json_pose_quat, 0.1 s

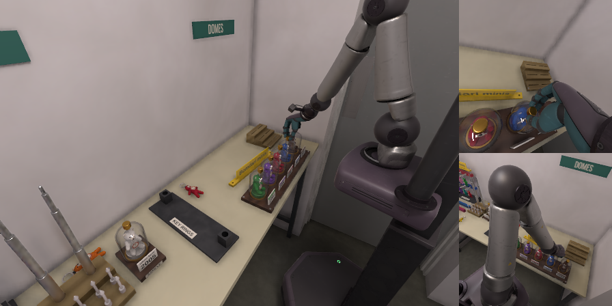R 449 -40 1001, 5 12 -99, 90 -43 -1, 15, tips 16 30 125, 24 61 126, 6 60 125, -10 41 60, -21 40 55. Base. Camera -43 797 1499, 62 -57 -54, -68 -73 0
{"arm": {"position": [0.449, -0.040, 1.001], "rotation": [0.037, -0.844, -0.533, -0.053], "gripper": 0.015, "thumb": [0.016, 0.030, 0.125], "index": [0.024, 0.061, 0.126], "middle": [0.006, 0.060, 0.125], "ring": [-0.010, 0.041, 0.060], "little": [-0.021, 0.040, 0.055]}, "base": [0.000, 0.000, 0.000]}

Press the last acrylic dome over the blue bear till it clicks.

{"arm": {"position": [0.449, -0.040, 1.002], "gripper": 0.017, "thumb": [0.016, 0.028, 0.125], "index": [0.024, 0.063, 0.126], "middle": [0.006, 0.063, 0.125]}}
